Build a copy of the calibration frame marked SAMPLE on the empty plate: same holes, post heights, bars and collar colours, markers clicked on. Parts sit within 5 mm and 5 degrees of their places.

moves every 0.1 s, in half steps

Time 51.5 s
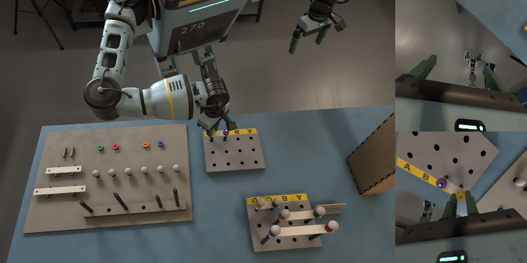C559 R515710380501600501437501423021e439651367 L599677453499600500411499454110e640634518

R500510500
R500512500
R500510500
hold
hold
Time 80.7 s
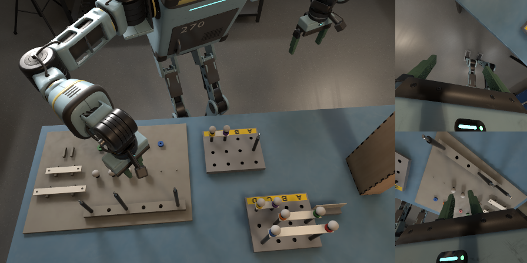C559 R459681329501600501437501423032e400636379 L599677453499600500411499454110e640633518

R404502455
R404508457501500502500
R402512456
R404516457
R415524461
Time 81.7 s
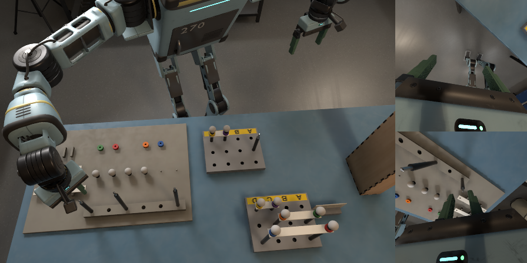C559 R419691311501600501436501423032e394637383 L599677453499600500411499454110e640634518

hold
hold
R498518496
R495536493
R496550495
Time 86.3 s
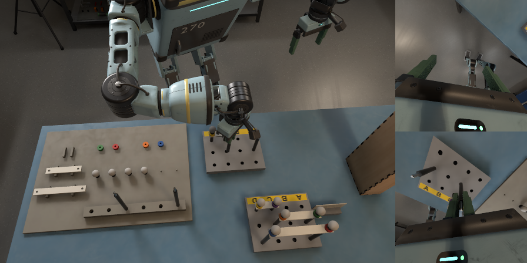C559 R530701367500600501436501423010e453646367 L599677453499600500411499454110e640634517

hold
hold
hold
R496502502
R493506503
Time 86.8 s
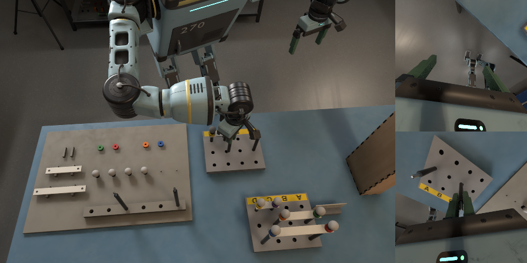C559 R530702368501600501436501423010e454646367 L599677453499600500411499454110e640634518

R492506506
R493506505
R496508502
R498512501
R500512500
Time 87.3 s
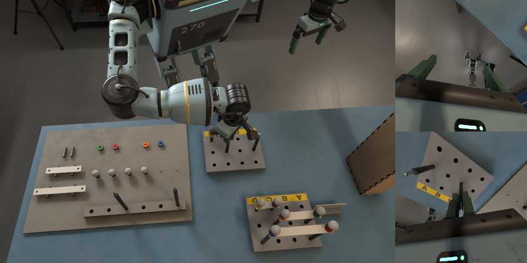C559 R529704369501600501436501423010e452647367 L599677453499600500411499454110e640634518

R500512500
R500512500
R500512500
R500510500
R500510500
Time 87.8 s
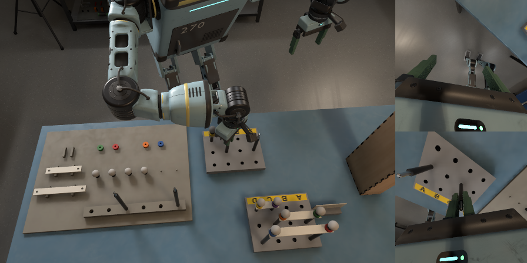C559 R529707369501600501436501423010e452649367 L599677453499600500411499454110e640634518

R500512500
R500510500
R500504500500498500500
R500502500
hold
hold
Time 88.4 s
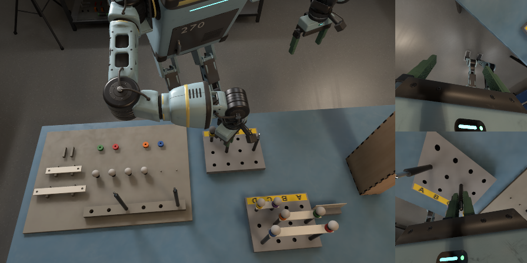C559 R529709369501600501437501422010e452650367 L599677453499600500411499454110e640634518

R500502500500500500512
hold
hold
hold
R500486500
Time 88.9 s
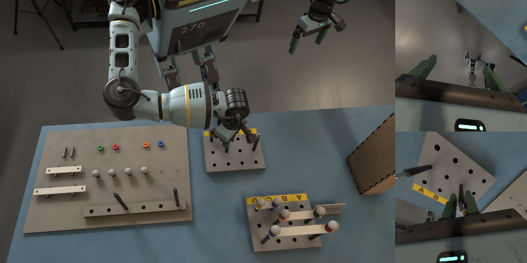C559 R529709369500600501437501422022e452650367 L599677453499600500411499454110e640634518

R500460500
R502432499
R500412500500502500500e499454494
R476422495500498500519e477456493
R436454489500490500500e437474495
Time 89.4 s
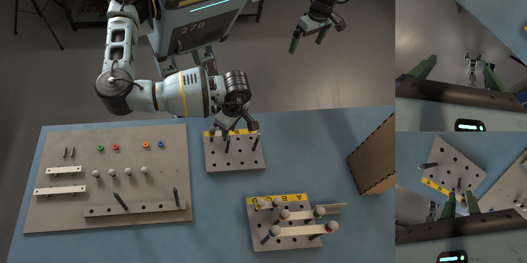C559 R526691368501600501438501421033e450641366 L599677453499600500411499454110e640634517

R403488484501484502500e408494499
R396502482502484499500e396500507
R396508482502484499500e395502514
R397510484501484502500
R397516484501482502500
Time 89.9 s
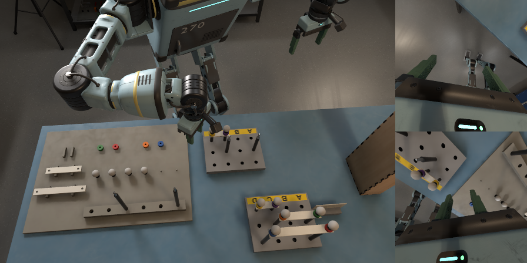C559 R498692364501600501451501413041e424641369 L599677453499600500411499454110e640634518

R396516482501482502500
R396514482500484500500
R397516484500484500500
R399518484501484502500
R398520482501484502500
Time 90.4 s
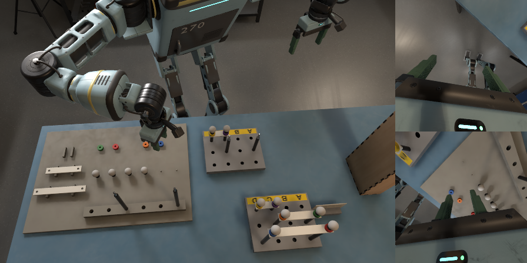C559 R470696360501600501465501406041e398641381 L599677453499600500411499454110e640634518

R399520484500484500500
R397518484500484500500
R399518484500484500500
R398520482501484502500
R398520482501484502500
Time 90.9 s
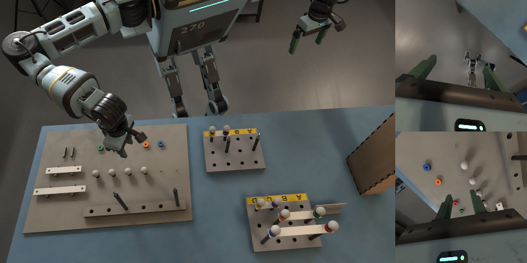C559 R442702355501600501480501402041e381638397 L599677453499600500411499454110e640634518

R397520484500484500500
R397520484500484500500
R397522484500484500500
R399524484500484500500
R399524484500484500500e480494535
